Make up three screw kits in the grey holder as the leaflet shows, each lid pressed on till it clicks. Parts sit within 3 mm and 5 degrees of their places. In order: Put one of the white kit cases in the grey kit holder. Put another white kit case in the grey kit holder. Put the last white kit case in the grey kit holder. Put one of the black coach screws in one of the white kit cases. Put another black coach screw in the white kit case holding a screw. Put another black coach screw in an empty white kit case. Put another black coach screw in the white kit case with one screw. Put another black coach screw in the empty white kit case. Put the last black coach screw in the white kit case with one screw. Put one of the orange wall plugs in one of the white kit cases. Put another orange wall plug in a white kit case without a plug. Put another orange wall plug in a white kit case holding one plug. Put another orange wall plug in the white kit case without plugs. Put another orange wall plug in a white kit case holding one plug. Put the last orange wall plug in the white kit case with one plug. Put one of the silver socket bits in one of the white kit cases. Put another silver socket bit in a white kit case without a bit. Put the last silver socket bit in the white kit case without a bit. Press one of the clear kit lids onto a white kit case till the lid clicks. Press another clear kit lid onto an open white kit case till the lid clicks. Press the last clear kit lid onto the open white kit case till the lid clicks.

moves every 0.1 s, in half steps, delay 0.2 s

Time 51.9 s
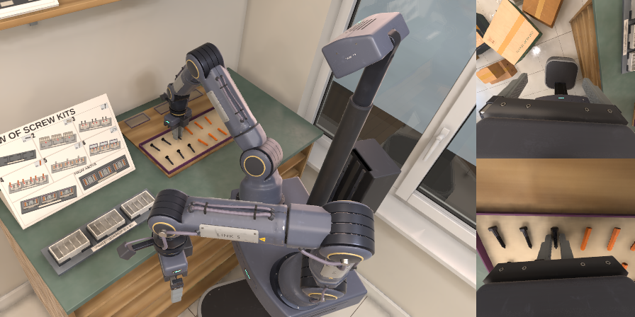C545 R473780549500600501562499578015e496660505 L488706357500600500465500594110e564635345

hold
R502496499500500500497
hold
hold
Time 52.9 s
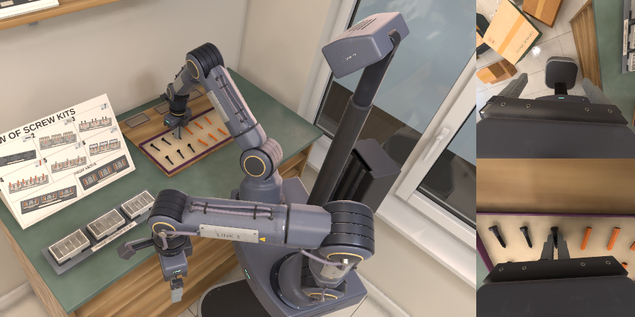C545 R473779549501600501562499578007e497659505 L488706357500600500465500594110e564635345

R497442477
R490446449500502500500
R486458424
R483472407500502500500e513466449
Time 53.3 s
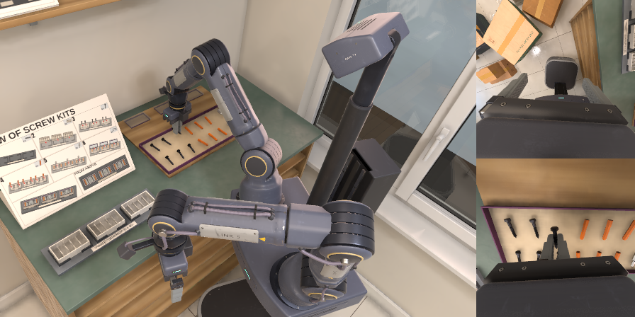C545 R472769545500600501563499578007e500654501 L488706357500600500465500594110e564635345

R481484401498504501500
R479494399
R479498399500504500500
R481498398500504500500
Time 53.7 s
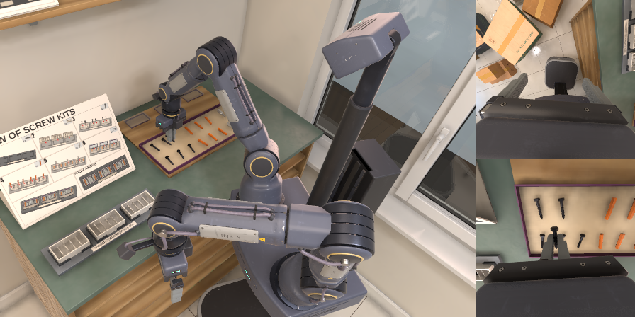C545 R468764522500600500565500576007e505645488 L488706357500600500465500594110e564635345

R481498398500504500500
R481498401
R478498398497504500500
R480500396
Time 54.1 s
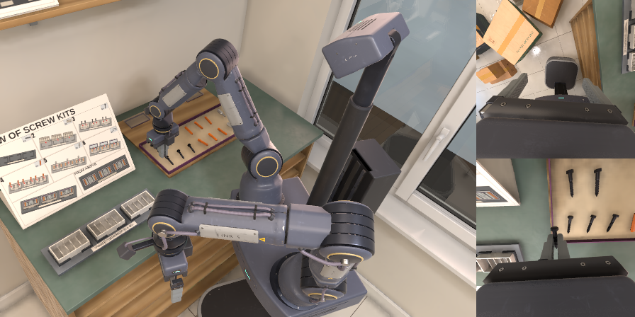C545 R463764500500600501567499574007e505642479 L488706357500600500465500594110e564635345

R481500398500504500500
R481500398
R481502401500502500500
R480508404498504501500
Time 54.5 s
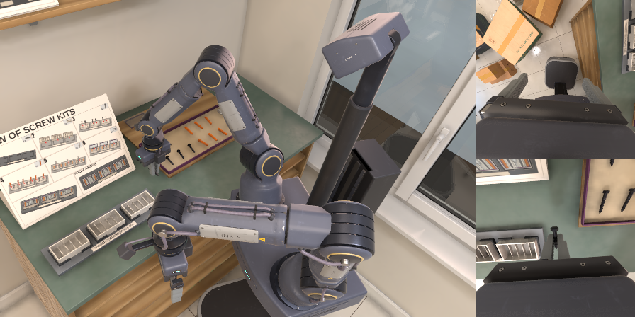C545 R459764481500600501569499573007e503642471 L488706357500600500465500594110e564635345

R483514414
R490516442
R495516468
R499510488
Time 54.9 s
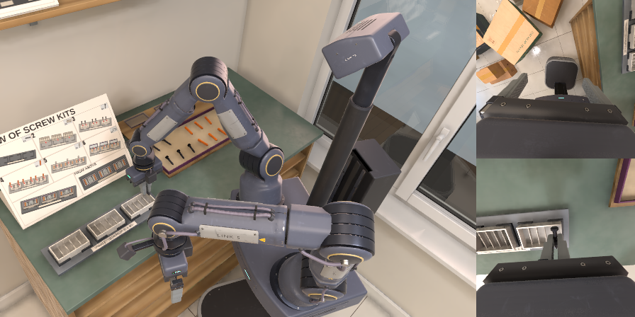C545 R455767461500600500570500571007e500643459 L488706357500600500465500594110e564635345

R500504497
hold
R503498500500502500500
hold
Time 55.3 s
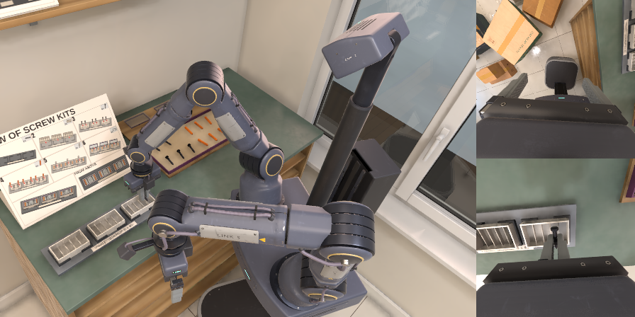C545 R454769459500600500570500571007e498645456 L488706357500600500465500594110e564635345

R503498500500500500500
hold
R500502500
R497504500
R499504498
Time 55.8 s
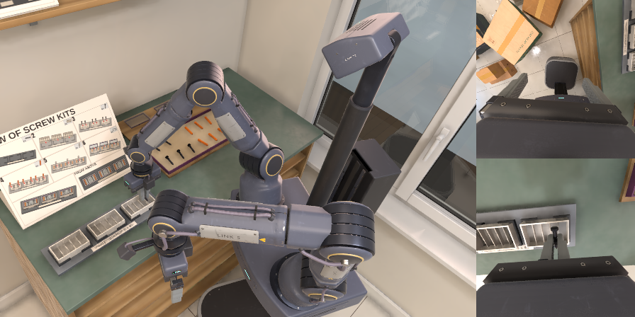C545 R454769459500600500571500571007e498645456 L488706357500600500465500594110e564635345

R500506500
R503512500
R503518500
R502520499
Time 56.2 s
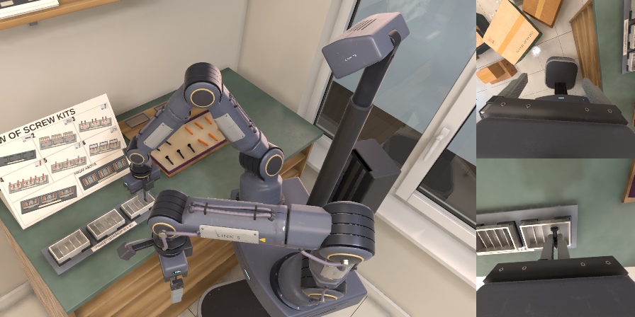C545 R454771459500600500571500571007e497646456 L488706357500600500465500594110e564635345

R503520500500500500508
R501512502
hold
hold
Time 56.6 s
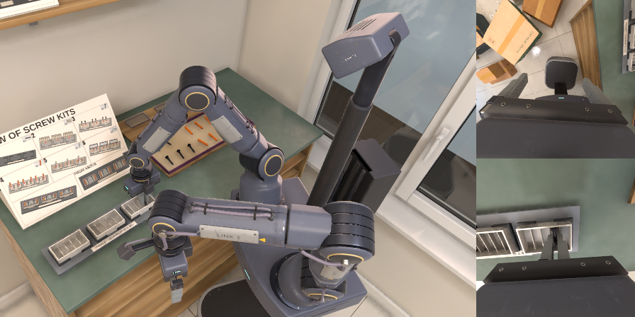C545 R454775459500600500571500571012e493649455 L488706357500600500465500594110e564635345

hold
hold
R502484499
R504470502
R508462514
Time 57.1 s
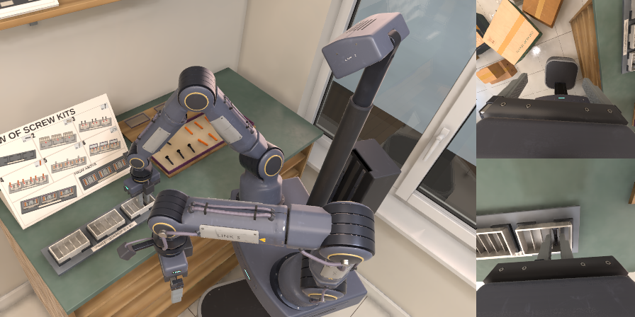C545 R454775459500600500571500571015e493649455 L488706357500600500465500594110e564635345

R516464530500502500500
R528470555500504500500
R541478578500506500500
R546488588500506500500
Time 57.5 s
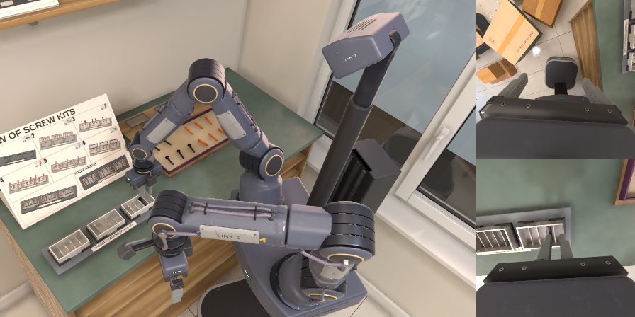C545 R456767463500600500571500570015e499644458 L488706357500600500465500594110e564635345

R546494591500506500500
R547496593500506500500
R547498593500506500500
R547498593502506499500
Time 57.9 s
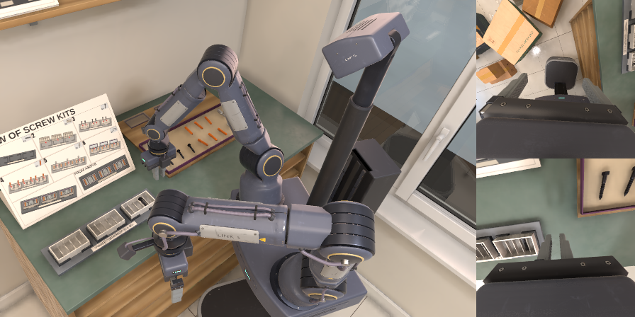C545 R465765482500600500574500567015e505641470 L488706357500600500465500594110e564635345

R546498591502506499500
R547500593500506500500
R547500593500506500500
R549502594503508500500
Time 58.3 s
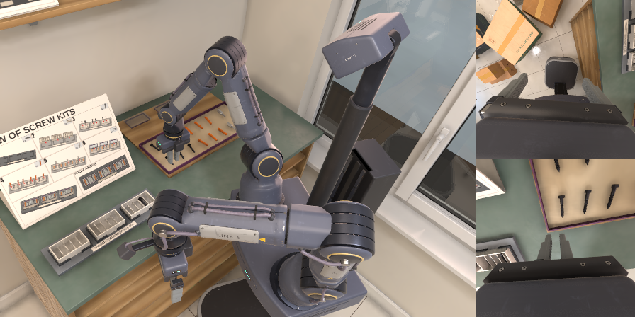C545 R475765503500600499577500563015e510640481 L488706357500600500465500594110e564635345

R549504591503508500500
R545512587500506500500
R539518576500504500500
R528522552502504499500
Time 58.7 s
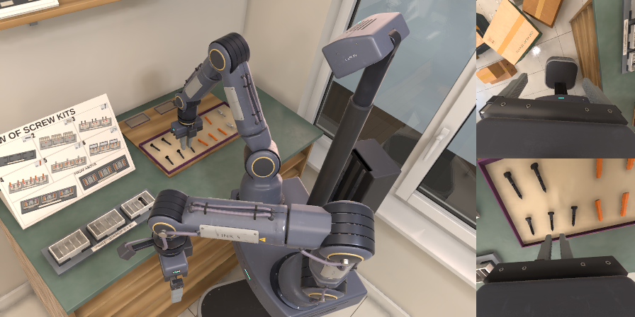C545 R485766523500600500581500559015e512641489 L488706357500600500465500594110e564635345

R517522528
R507512509
R504502502
hold
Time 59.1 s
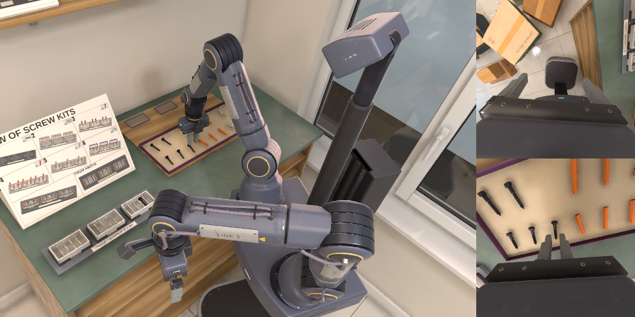C545 R490771533501600500582500558015e509646496 L488706357500600500465500594110e564635345

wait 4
R503500498
hold
hold
R502498499
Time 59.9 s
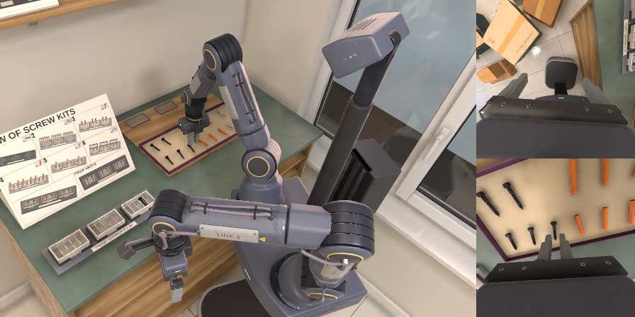C545 R490771533500600500582499558015e508646496 L488706357500600500465500594110e564635345

hold
R502504499
R502514499
R499522498498498501500
R499526498
R502526499501498502500
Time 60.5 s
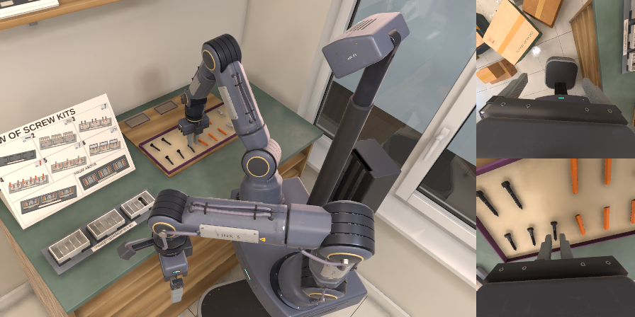C545 R490773533501600500582499557015e507647497 L488706357500600500465500594110e564635345

R503524500
R503516498500500500500
R502506499
hold
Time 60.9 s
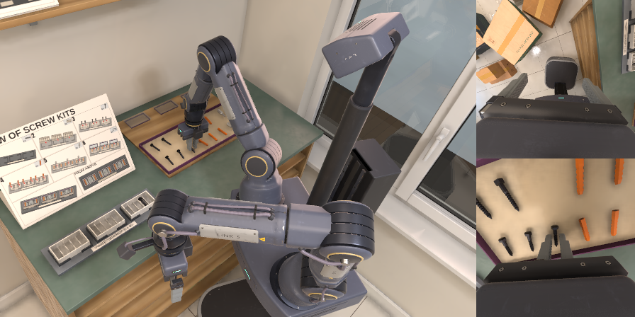C545 R489779533500600500581500559015e504650500 L488706357500600500465500594110e564635345

hold
R504498499500500500497
hold
R502498499
R502498499500500500497
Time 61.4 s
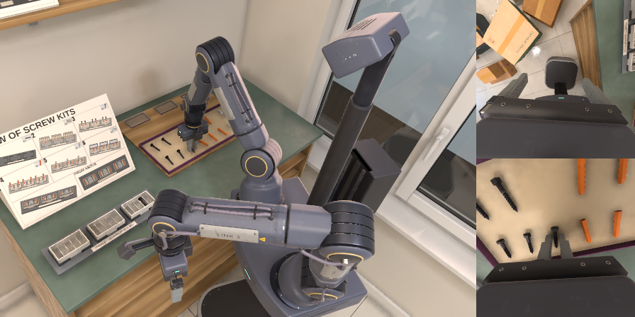C545 R489780533500600500581500559015e503651500 L488706357500600500465500594110e564635345

hold
R502498499500500500497
hold
hold
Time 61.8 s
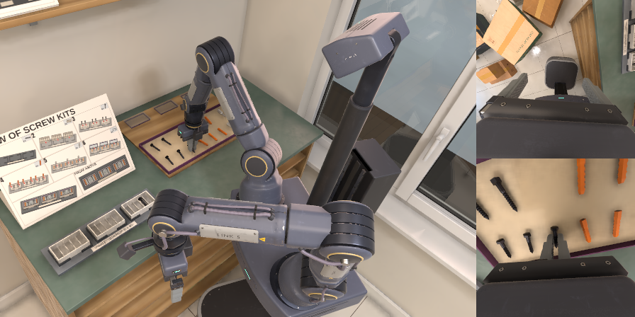C545 R489780532500600500581500559007e503651500 L488706357500600500465500594110e564635345

hold
hold
R503482500
R502464499
R496446485
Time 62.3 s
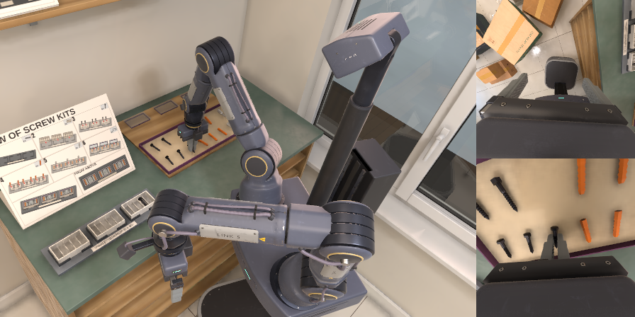C545 R489778533500600500581500559007e504650499 L488706357500600500465500594110e564635345

R487438467501498502500
R471448441500496500500
R459462418500496500500
R452478403500494500500
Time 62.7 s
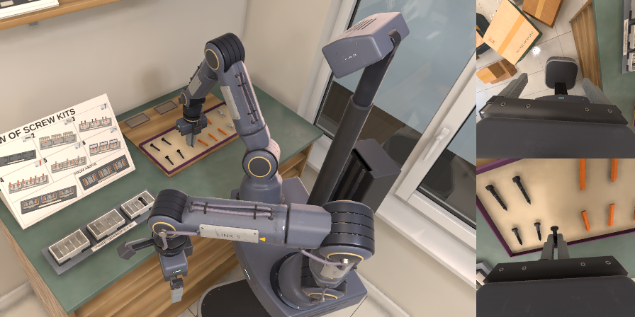C545 R486767526500600500580500560007e511642492 L488706357500600500465500594110e564635345

R449490400500494500500e491490453
R449496400500494500500
R448498398500494500500
R450498397498494501500
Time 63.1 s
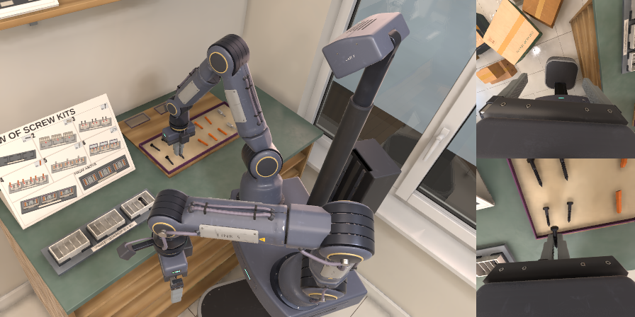C545 R476764507500600500578500563007e512640484 L488706357500600500465500594110e564635345

R450498397498494501500
R449498400500494500500
R448500401500494500500
R448502398498494501500
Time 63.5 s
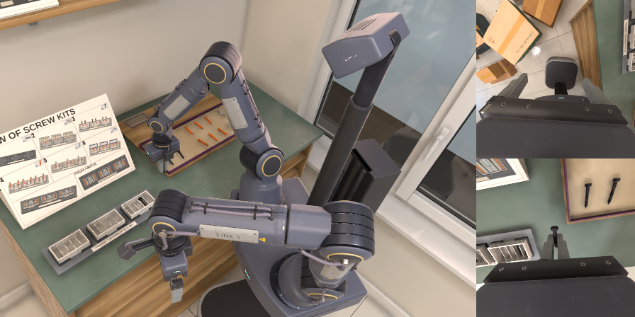C545 R463764483500600501575499566007e506640470 L488706357500600500465500594110e564635345

R452502403498494501500
R452506403498494501500
R458512414500496500500
R468518436500496500500
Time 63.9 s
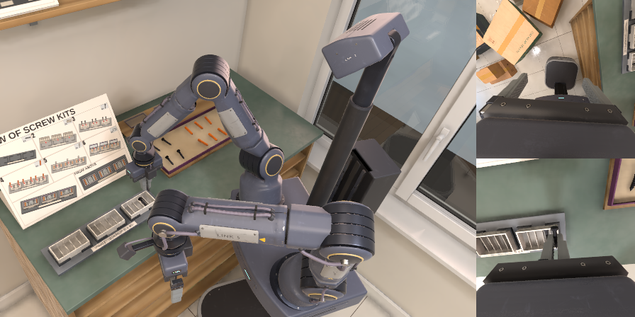C545 R454765464500600500572499569007e501643461 L488706357500600500465500594110e564635345

R483520465
R493512488
hold
R503498500
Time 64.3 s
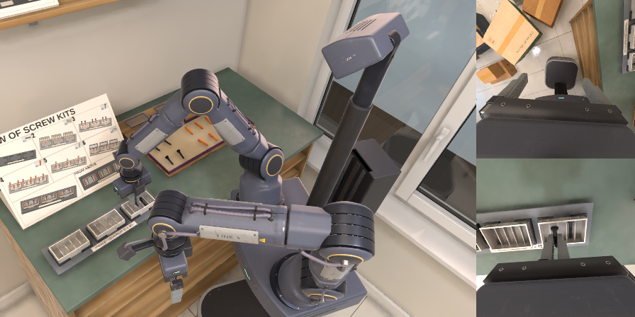C545 R447769452500600501571499571007e496648451 L488706357500600500465500594110e564635345

hold
hold
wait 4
R501504502
R500510503
